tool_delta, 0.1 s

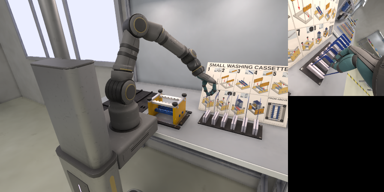R 306 350 778, 0 100 0, 83 0 -56, 0, tips 14 37 103, 18 46 104, 4 46 102. Base. Camera 502, -3 40 92, 100 8 0

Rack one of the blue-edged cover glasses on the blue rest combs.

R500500491t501511495i499495498m500495497 B500500500
